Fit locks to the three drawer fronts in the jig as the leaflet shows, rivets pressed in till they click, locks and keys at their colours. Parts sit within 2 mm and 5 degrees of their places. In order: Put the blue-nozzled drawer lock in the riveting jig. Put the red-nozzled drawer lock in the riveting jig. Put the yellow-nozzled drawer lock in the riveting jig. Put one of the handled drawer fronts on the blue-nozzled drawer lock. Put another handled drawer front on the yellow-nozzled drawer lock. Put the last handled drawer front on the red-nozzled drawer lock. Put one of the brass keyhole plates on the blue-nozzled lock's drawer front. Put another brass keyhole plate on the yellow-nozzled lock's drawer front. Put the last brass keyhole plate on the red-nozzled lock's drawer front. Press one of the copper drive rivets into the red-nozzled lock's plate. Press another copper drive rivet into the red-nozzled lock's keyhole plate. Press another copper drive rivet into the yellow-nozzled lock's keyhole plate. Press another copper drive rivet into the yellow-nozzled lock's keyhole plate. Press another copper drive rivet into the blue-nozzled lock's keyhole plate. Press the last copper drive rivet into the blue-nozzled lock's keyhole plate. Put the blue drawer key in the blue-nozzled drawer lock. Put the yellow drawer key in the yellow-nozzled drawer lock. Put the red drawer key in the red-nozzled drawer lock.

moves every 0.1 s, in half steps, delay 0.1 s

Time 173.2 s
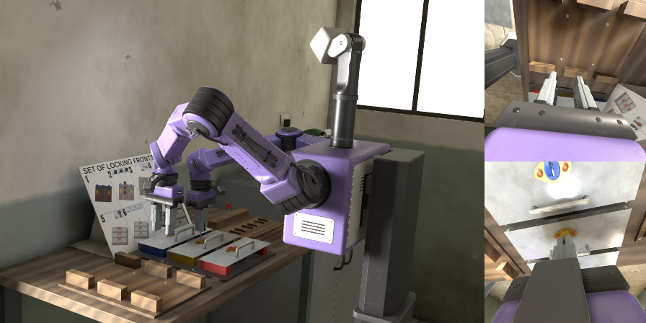C511 R472649721505600498551500586003e541581765 L450630653500600500415500552035e481539583

hold
hold
R500500500500500500500
hold
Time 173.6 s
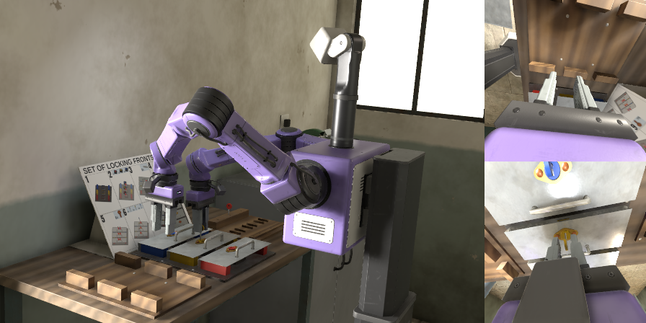C511 R472649721505600497551500586022e541581765 L450630653500600500415500552035e481539583

R503480499
R502452501e504478502
R505416518e518466513
R509390545e532454522
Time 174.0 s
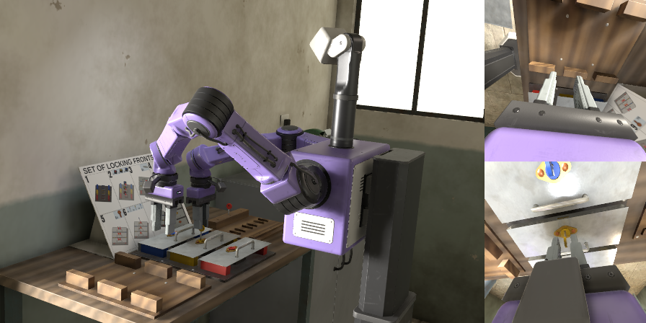C511 R472645722505600497551500586022e541579765 L450630653500600500415500552035e481539583

R520394583502500501500e551452536
R531418620e568464547
R537446647502500501500e578484554
R539466662501500503500e583500554
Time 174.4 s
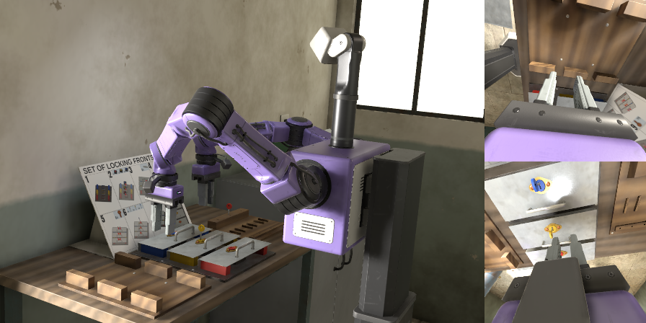C511 R475629735504600498551500586022e548572770 L450630653500600500415500552035e480539583

R539476666e579508548
R541482667e576508540
R542484665502500501500e565510532
R542484665e557512525
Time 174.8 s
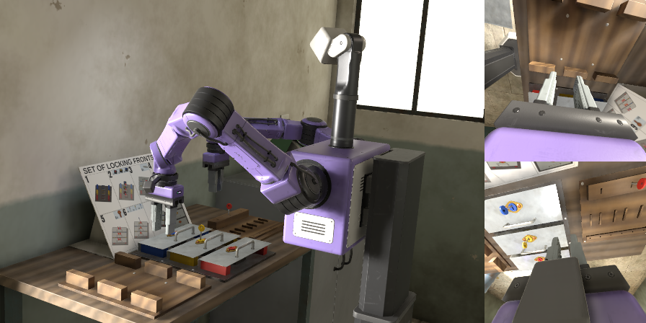C511 R482625762502600497551501586022e561573778 L450630653500600500415500552035e481539583

R541484667504500502500
R541488667
R541512658
R538544645502502501500e520530510
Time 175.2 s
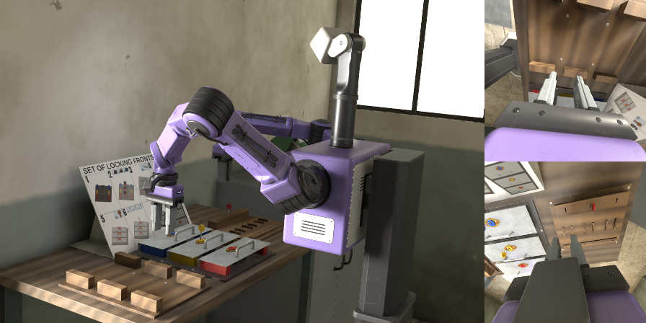C511 R488623790501600498551501586022e570574782 L450630653500600500415500552035e481539583

R528588612504502502500e513550509
R519628571
R509636536504500502500
R504620515
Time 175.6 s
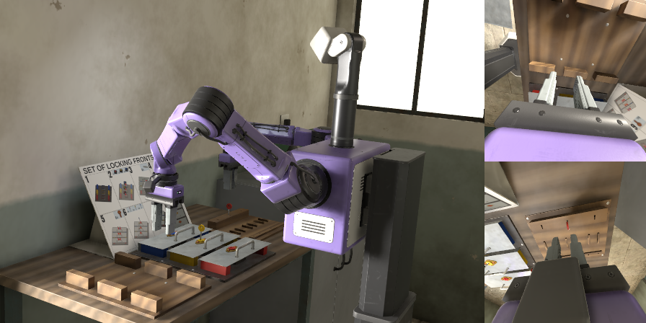C511 R493637807501600499551500586022e573580784 L450630653500600500415500552035e480538583

R501588503
R499560497
R499536497
R500520500
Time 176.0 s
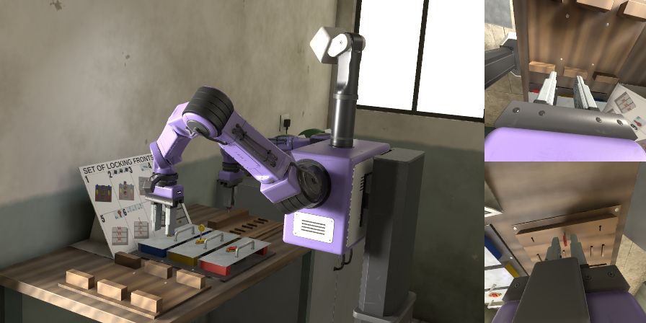C511 R493651808501600500551500586022e572586784 L450630653500600500415500552035e480538583

R500510500
R500506500
hold
hold
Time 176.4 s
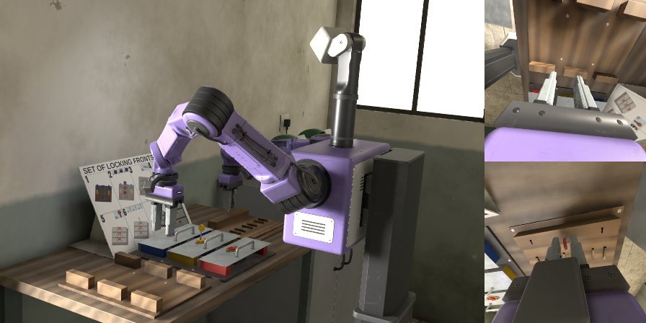C511 R493653808500600500551500586022e572587783 L450630653500600500415500552035e480538583

hold
R500500500500500500478
hold
hold
hold
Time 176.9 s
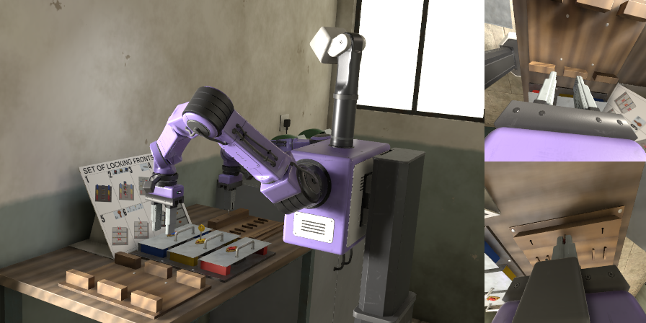C511 R493653808500600500551500586003e572587783 L450630653500600500415500552035e480538583

R500492500
R500466500
R501430498e508480502
R501388489e513464502
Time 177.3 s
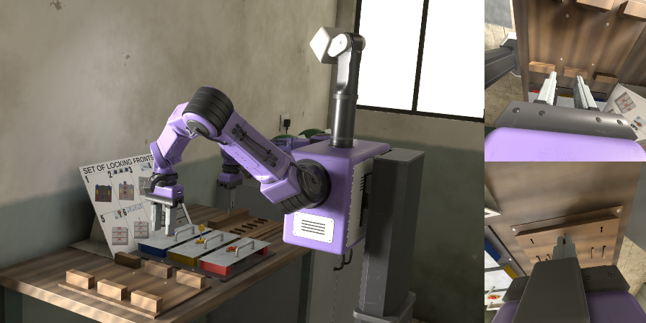C511 R493651808500600500551500586003e572586784 L450630653500600500415500552035e480538583

R502364468e514454503
R502370428e517448502
R504398386e517454502
R505440353497500496500e515470501
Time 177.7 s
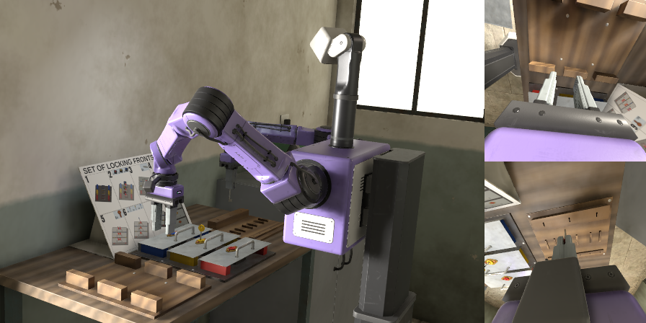C511 R493631801500600501551500586003e575580784 L450630653500600500415500552035e481539583

R507472334e509480500
R507492326e495484497
R508498324497500496500e483482494
R507500321e471480490
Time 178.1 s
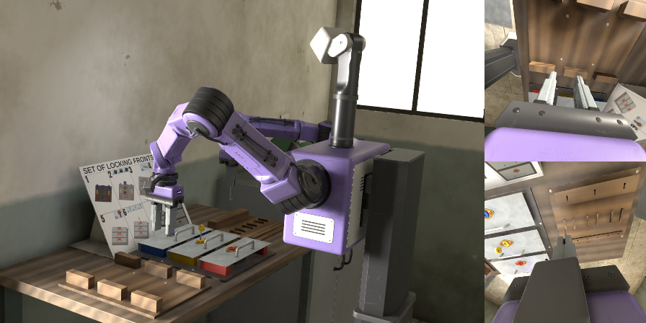C511 R494625775501600500552500586003e577575784 L450630653500600500415500552035e480538583

R508500319e456480485
R508502319496500498500e447480481
R507502321e435476473
R507502321496500498500e425472466
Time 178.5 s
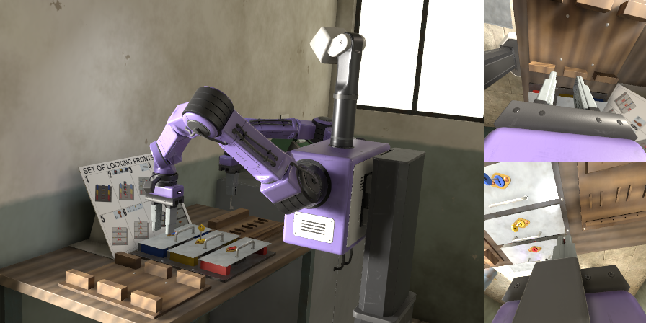C511 R495625746502600500552499586003e571572782 L450630653500600500415500552035e480538584

R508510324497500496500e415474456
R509532331e410490452
R509558351e413508451
R506576392e432526462
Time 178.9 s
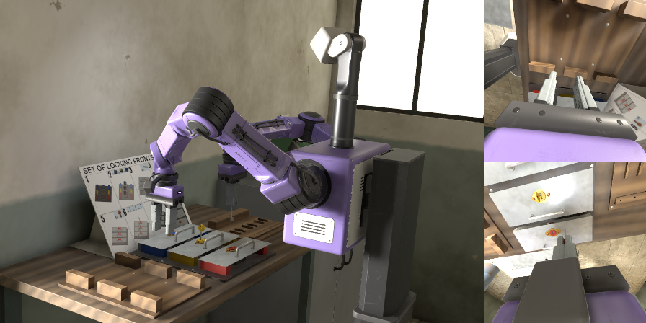C511 R496628718503600499552499586003e558568776 L450630653500600500415500552035e480538583

R503576435e457534479
R503564470
R502544487
R503526495
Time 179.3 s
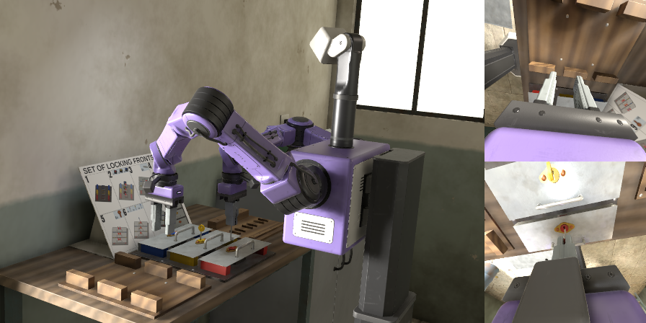C511 R496639707504600499552499586003e549572771 L450630653500600500415500552035e481538583

R501516498498500499500
R501510498
hold
hold
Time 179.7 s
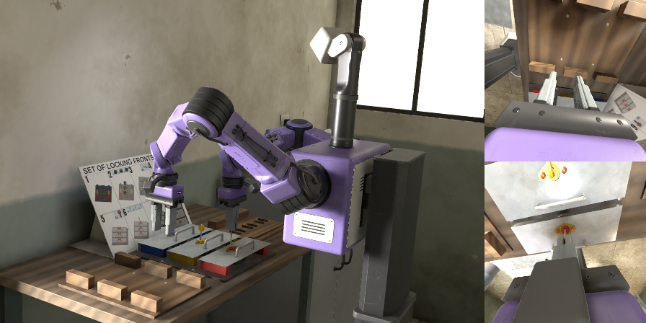C511 R497642707504600498552500586003e549574771 L450630653500600500415500552035e480538583

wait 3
R501504498499498497500
R501508498
R501512498
R501512498
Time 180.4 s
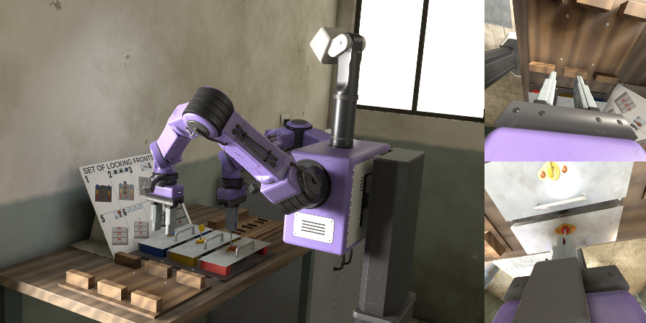C511 R497643707505600497551500586003e548575771 L450630653500600500415500552035e481538583

R500514500
R500514500
R500514500
R500514500
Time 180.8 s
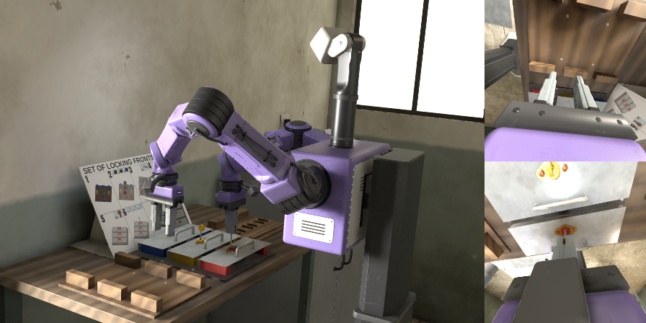C511 R497645707505600497551500586003e548576771 L450630653500600500415500552035e481538583

R500514500
R500516500e499518502
R500516500e501514503
R502514501e498514499
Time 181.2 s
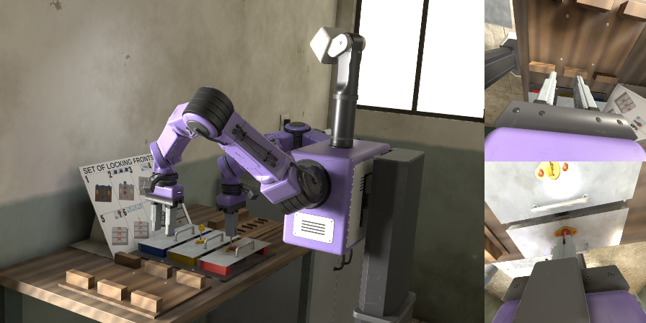C511 R497647707505600497551500586003e548577771 L450630653500600500415500552035e480538583

R500508500
hold
hold
R499500502
R498500504500502500500
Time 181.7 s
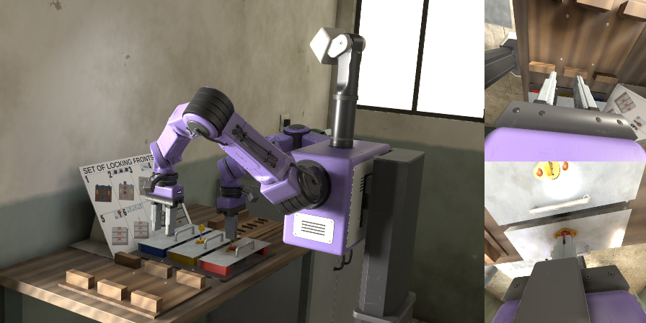C511 R497649707505600497551500586003e548579771 L450630653500600500415500552035e481539583

hold
R498500504
R499500502500500500500
hold
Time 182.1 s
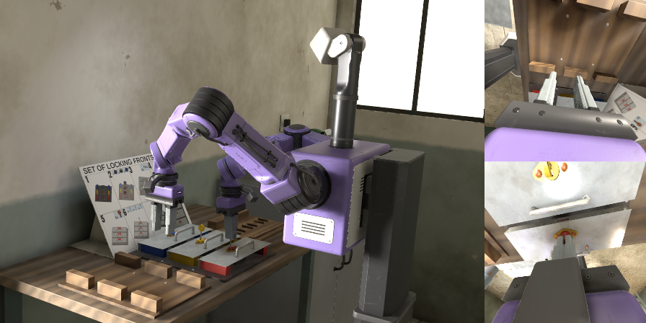C511 R496649707505600497552500586003e548579771 L450630653500600500415500552035e481539583

hold
R500500500
R501500498
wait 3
R501500498500500500527
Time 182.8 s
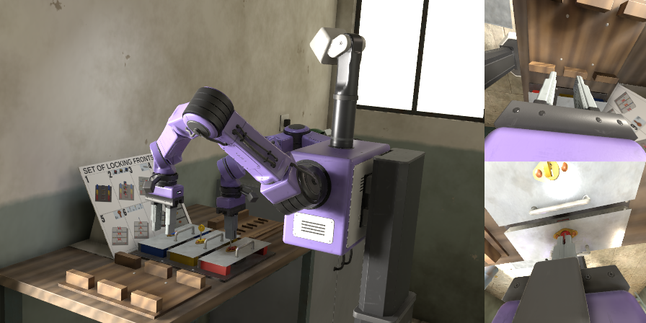C511 R496649707505600497551500586003e548579771 L450630653500600500415500552035e481539583

hold
R500500500
hold
R500496500
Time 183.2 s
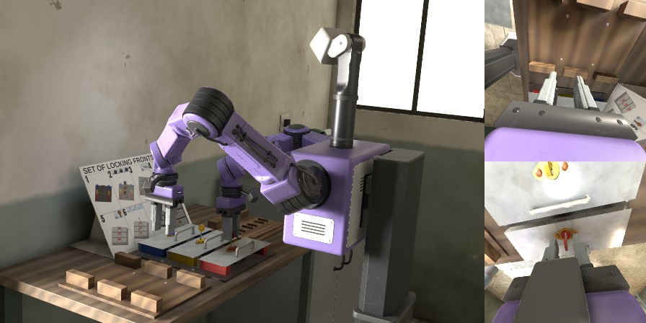C511 R497649707505600497551500586030e548578771 L450630653500600500415500552035e481539583

R500474500
R502446501
R510406512e522450509
R523384525e542440518
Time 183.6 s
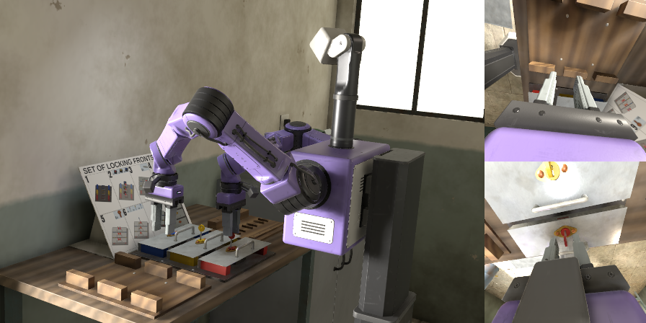C511 R497644707505600497552500586030e548576771 L450630653500600500415500552035e481539583

R551394554e574450536
R574426581e602470550
R581464589e613496555
R572490580
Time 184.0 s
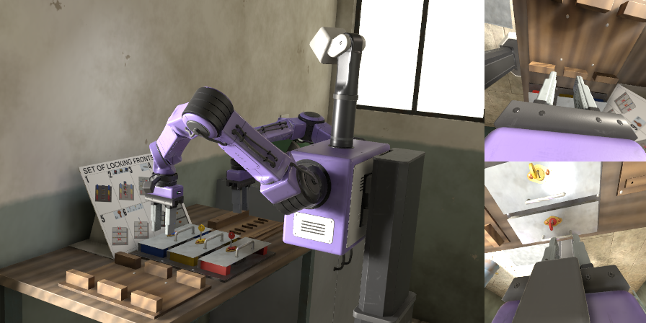C511 R505628716504600497551500586030e558568776 L450630653500600500415500552035e480539583

R552504557
R533506536
hold
hold
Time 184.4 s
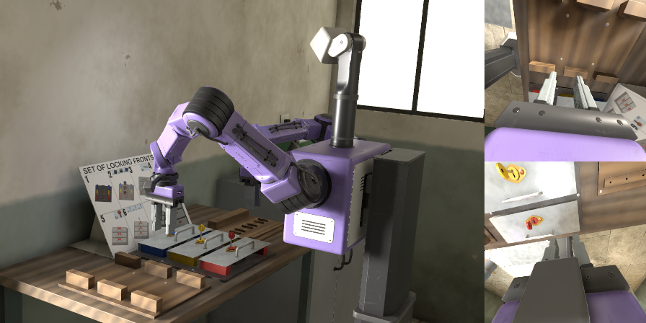C511 R513628725505600497551500586030e573569782 L450630653500600500415500552035e480538583

hold
hold
R502500501
hold
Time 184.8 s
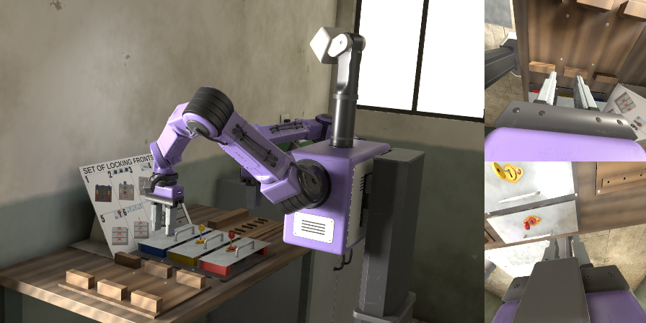C511 R514628726505600497551500586030e574569782 L450630653500600500415500552035e480538583

hold
hold
hold
hold
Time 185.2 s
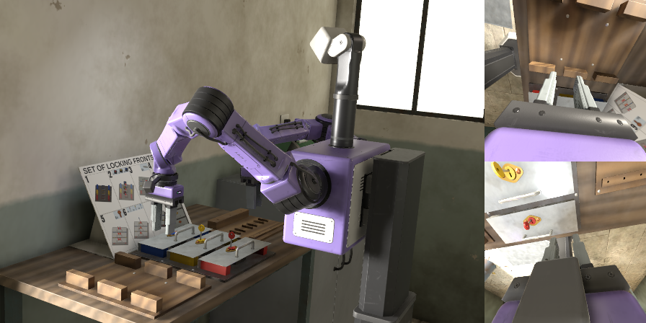C511 R514628726505600497551500586030e574569783 L450630653500600500415500552035e480538583

done
